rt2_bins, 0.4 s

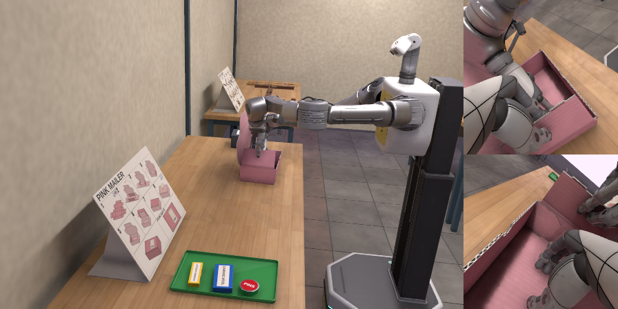R 640 -3 19, 0 0 -100, 8 100 0, 44, tips 14 21 134, 25 81 135, 6 81 135, -11 81 132. L 645 88 129, 1 27 -96, 7 96 27, 0, tips 17 -38 133, 24 -51 135, 6 -53 133, -12 -52 132. Base. Camera 524 1815 784, 13 -93 -36, -99 -15 3

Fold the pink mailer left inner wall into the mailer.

0 128 128 128 128 128 128 139 128 128 128 128 128 128 128 128 128 128 128 128 128 129 144 106 130 128 255 128 141 132 130 117 133 128 124 129 128 124 129 128 128 128
